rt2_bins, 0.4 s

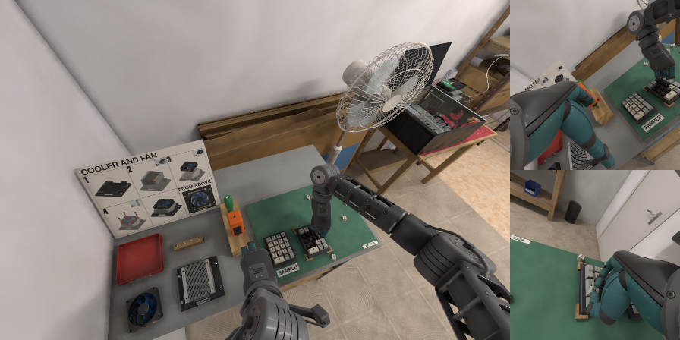R 449 -314 51, 1 -1 -100, -95 32 -1, 4, tips 17 33 107, 18 59 108, 7 44 63, -10 42 56. L 314 -52 248, 0 0 -100, -100 0 0, 96, tips 15 12 123, 21 -106 124, 4 -106 125, -13 -107 122. Base. Camera 231 -17 800, 57 -14 -81, -23 -97 0

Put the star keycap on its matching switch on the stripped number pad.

0 132 142 126 127 128 197 255 128 128 128 128 128 128 128 128 128 128 128 128 128 128 128 128 128 128 0 128 128 128 128 128 128 128 128 128 128 128 128 128 128 128
